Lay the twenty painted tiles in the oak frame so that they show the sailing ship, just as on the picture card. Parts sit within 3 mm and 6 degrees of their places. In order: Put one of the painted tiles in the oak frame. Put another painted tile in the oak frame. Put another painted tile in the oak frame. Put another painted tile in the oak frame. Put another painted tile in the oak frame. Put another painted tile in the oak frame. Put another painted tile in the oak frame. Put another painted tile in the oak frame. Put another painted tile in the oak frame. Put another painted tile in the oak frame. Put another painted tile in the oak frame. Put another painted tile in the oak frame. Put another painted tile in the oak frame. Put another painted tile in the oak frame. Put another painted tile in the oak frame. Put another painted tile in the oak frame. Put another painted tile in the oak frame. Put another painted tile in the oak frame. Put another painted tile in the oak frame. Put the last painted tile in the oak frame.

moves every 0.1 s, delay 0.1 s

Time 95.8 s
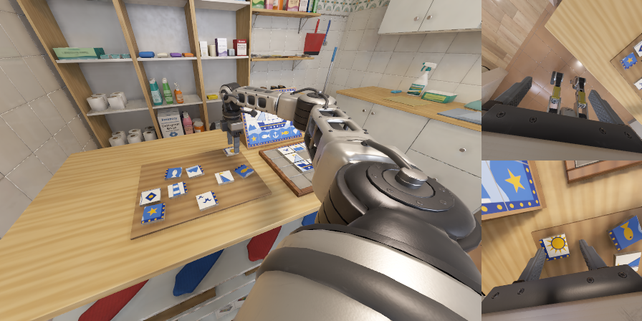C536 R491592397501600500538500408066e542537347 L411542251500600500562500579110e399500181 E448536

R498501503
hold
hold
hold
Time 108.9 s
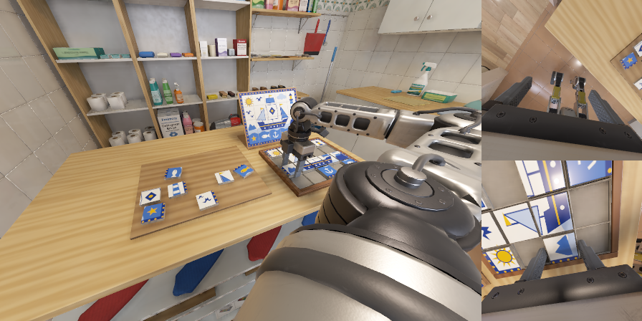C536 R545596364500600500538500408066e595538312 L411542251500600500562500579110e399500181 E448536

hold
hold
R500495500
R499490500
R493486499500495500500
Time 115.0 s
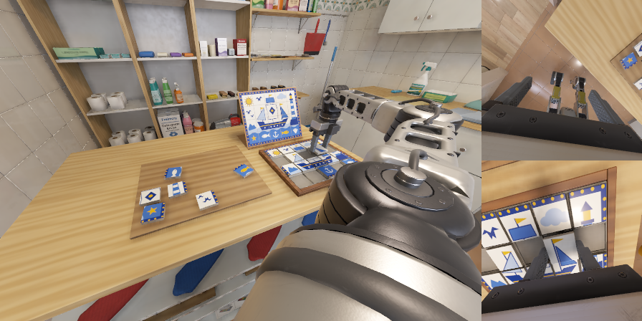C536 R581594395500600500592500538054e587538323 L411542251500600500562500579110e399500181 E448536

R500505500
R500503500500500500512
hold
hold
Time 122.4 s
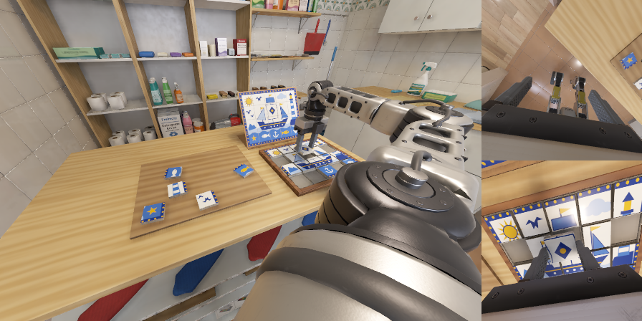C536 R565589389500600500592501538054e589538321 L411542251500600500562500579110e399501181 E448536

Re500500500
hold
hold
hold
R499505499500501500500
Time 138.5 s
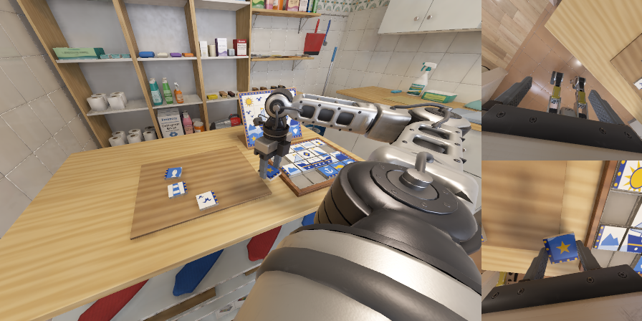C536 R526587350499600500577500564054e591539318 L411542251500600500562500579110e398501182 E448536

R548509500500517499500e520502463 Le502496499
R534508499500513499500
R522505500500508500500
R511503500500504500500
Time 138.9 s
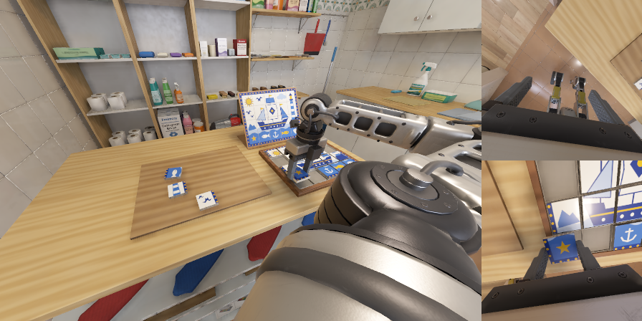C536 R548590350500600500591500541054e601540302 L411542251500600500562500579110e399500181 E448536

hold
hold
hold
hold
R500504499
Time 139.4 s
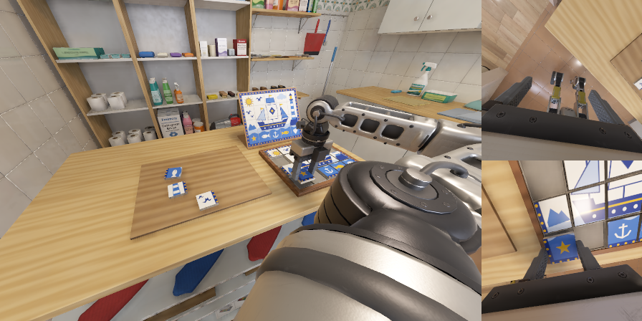C536 R550591350500600500593500538054e602540299 L411542251500600500562500579110e399500181 E448536

R501509499
R501509500
R500507500
R500505500
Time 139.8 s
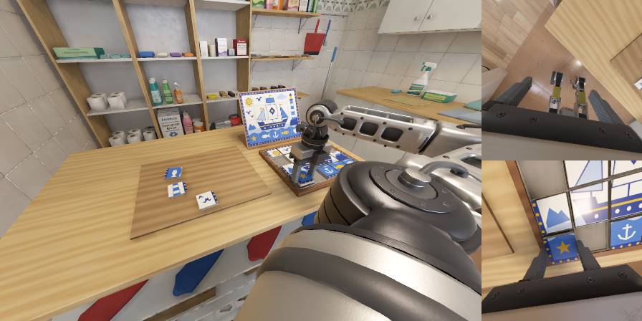C536 R551594350500600500593500538054e602540299 L411542251500600500562500579110e399500181 E448536

R500503500500500500512
hold
hold
hold
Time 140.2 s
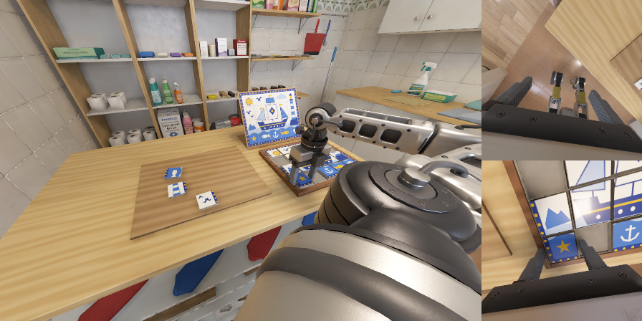C536 R551596350500600500593500538066e602539299 L411542251500600500562500579110e399500181 E448536

R500499500
R500495500
R499490500500499500500
R492486501500495500500
R483485503500490500500e494502515
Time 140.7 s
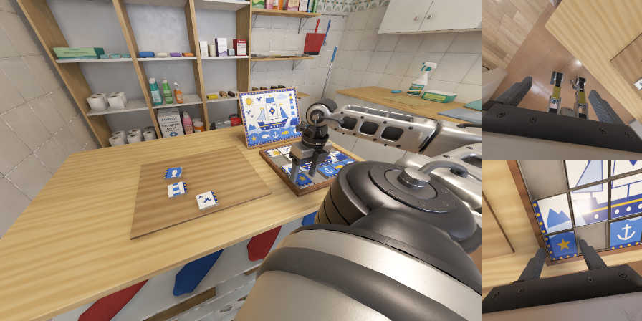C536 R550592350500600500592500539066e602539299 L411542251500600500562500579110e399500181 E448536

R471487505500484499500e488502527
R460490506500478500500e483498535
R450494504500471500500e475498541
R443498500500467500500
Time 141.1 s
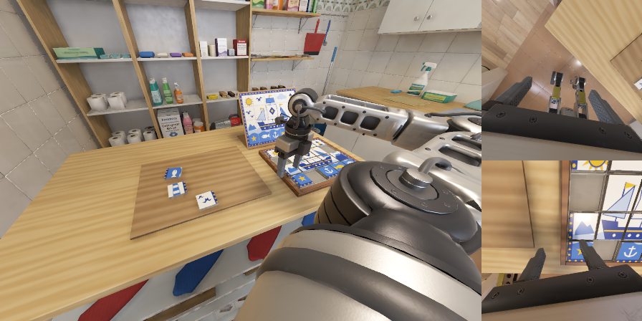C536 R536587352500600500577500564066e597539310 L411542251500600500562500579110e399500181 E448536

R439500496500466500500
R439501491499465500500
R441500485500465500500
R443501481500466501500
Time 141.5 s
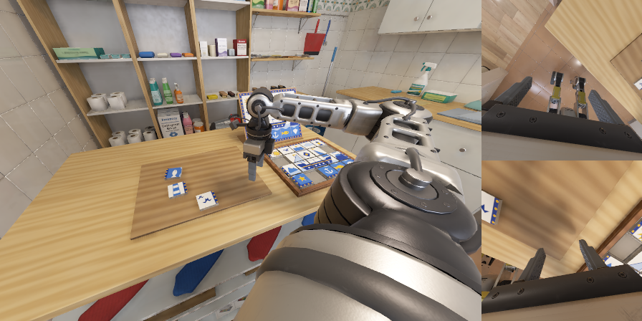C536 R509587349501600500534500594066e580538330 L411542251500600500562500579110e399500181 E448536

R444504476500466501500
R447508472500466501500
R455510472500470501500
R464510475500475500500e460500513
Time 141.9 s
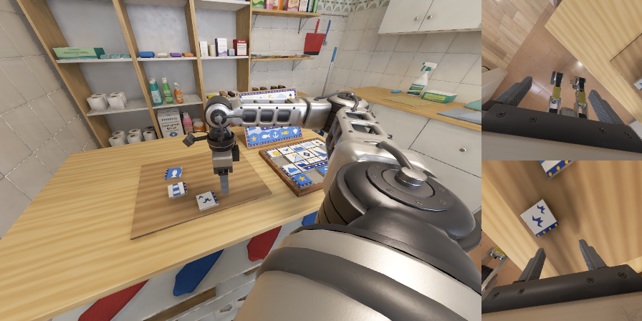C536 R485590338500600500482500598066e559537342 L411542251500600500562500579110e399500181 E448536

R474508481500481500500e470499509
R483505487499488501500e481500505
R492502493499494501500
hold
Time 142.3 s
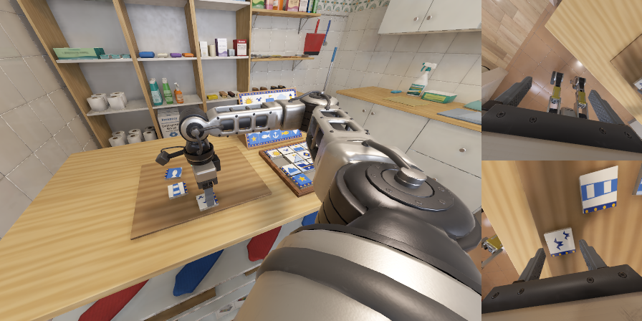C536 R474593330500600500458500591066e545538346 L411543251500600500562500579110e399500181 E448536

hold
hold
hold
R500507500500501500500
R500513500
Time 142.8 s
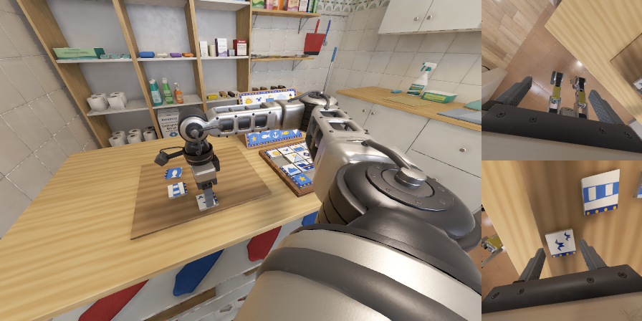C536 R474593330500600500457500590066e545538346 L411543251500600500562500579110e399500181 E448536

R500511500
R500506500
hold
R500501500500500500479
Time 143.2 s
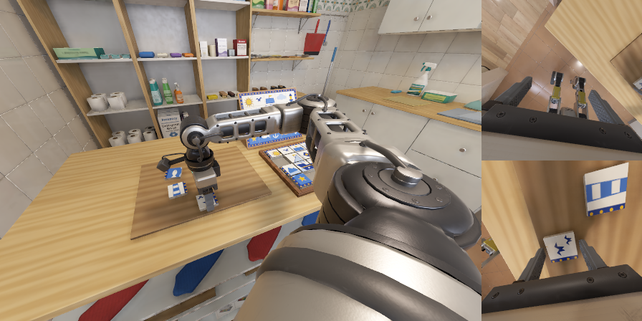C536 R474597330500600500458500591066e545539346 L411543251500600500562500579110e399500181 E448536

hold
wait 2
R500499500
R500495500
R501489500500501500500
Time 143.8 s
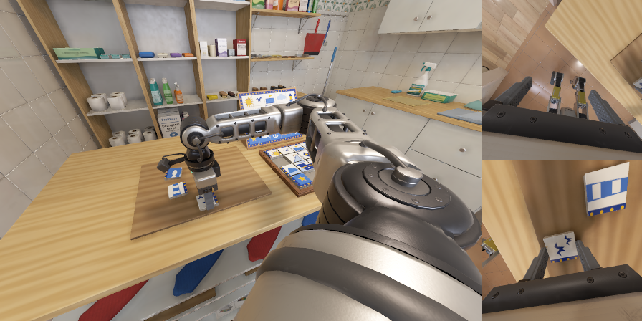C536 R474597330500600500458500591054e545539346 L411543251500600500562500579110e399500181 E448536

R504486503500506500500
R509485507500513500500
R515484511500521500500
R521485515500529500500
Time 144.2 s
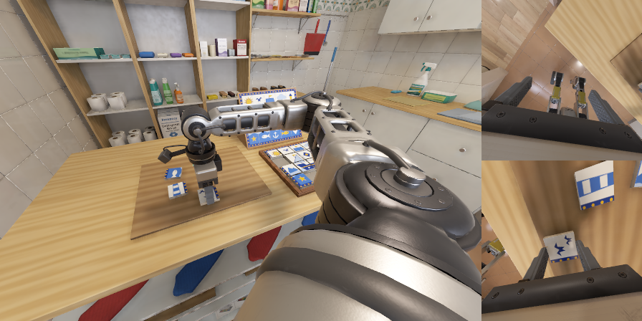C536 R476592332500600500467500594054e547538346 L411543251500600500562500579110e399500181 E448536

R527491519500538499500
R530496522500544499500
R532499524501545500500
R533500524501545500500
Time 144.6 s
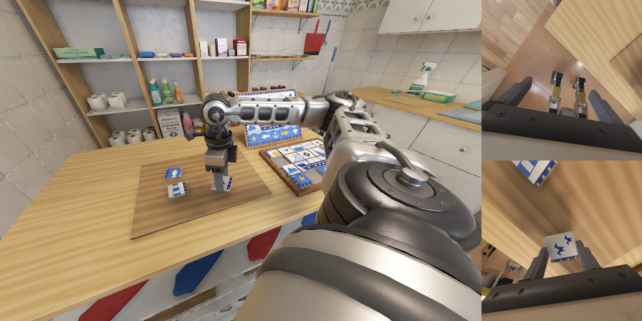C536 R488587340500600500522500598054e559537342 L411543251500600500562500579110e399500181 E448536

R533500524500546500500
R532500524500546499500
R532500523500546499500
R532500523500546500500
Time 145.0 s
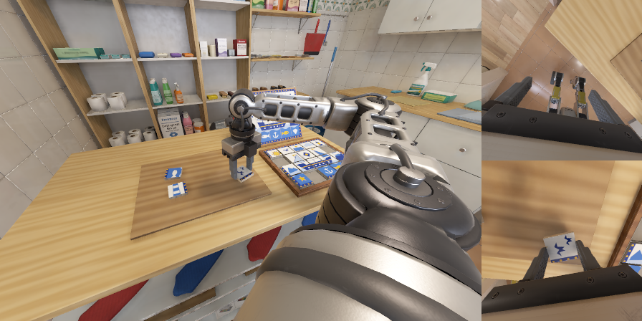C536 R502587350500600500580500560054e572537335 L411543251500600500562500579110e399500181 E448536

R532500524500546500500e519502485
R532500524500545500500e516503488
R532499523501545499500e514503488 Le500501500
R533499523501546499500e512501489
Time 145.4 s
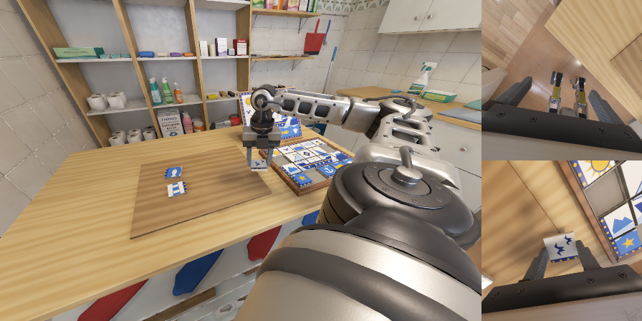C536 R517587361500600499600500493054e581537329 L411542251500600500562500579110e399500181 E448536

R533502524500546500500e510500490
R532504524500545500500e508500492
R528506521500540500500e506500494
R523506517500533500500e504500496
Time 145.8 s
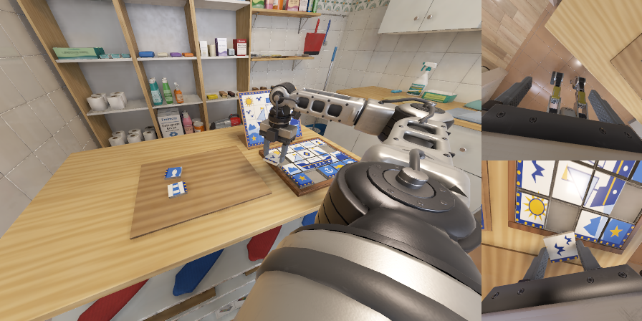C536 R531588371500600500571500430054e586538325 L411542251500600500562500579110e399500181 E448536

R517505512501524499500e503500498
R511503508501516499500e501500499
R505501504500508500500e500500500
Re500500500
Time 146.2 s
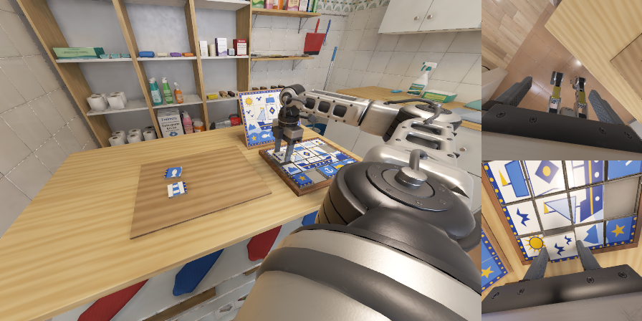C536 R539590377500600500539500408054e587538323 L411542251500600500562500579110e399500181 E448536

hold
hold
hold
R499505500
R499509500500499500500
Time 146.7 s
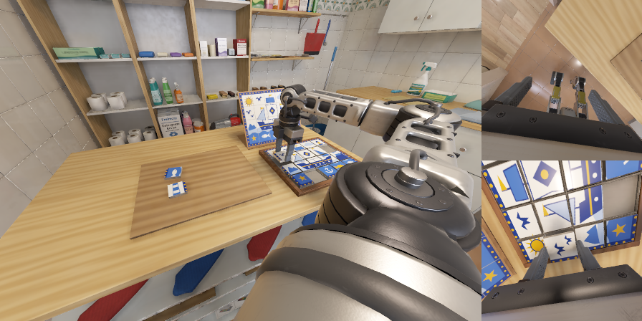C536 R539590378500600500537500407054e587538323 L411542251500600500562500579110e399500181 E448536

R499509499
R499507500
R500505500
R500503500500500500510
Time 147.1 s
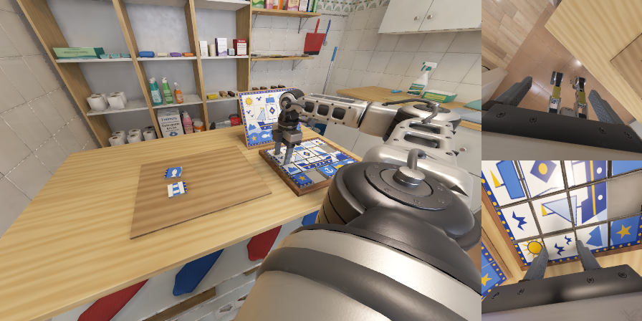C536 R539594377500600500538500407054e587537324 L411542251500600500562500579110e399500181 E448536

R500501500500500500507
hold
hold
hold
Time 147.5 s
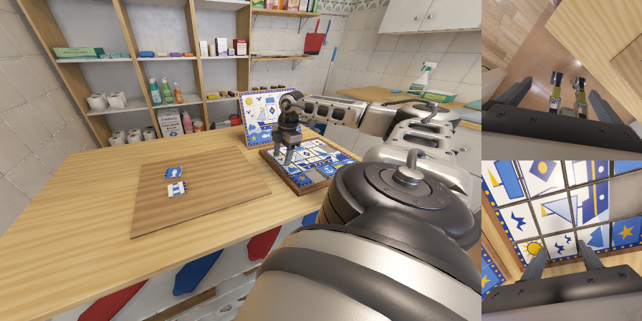C536 R539594377500600500538500407061e587537324 L411542251500600500562500579110e399500181 E448536

R500495500
R499489499500499500505
R492486498500497500500
R483486497500493500500
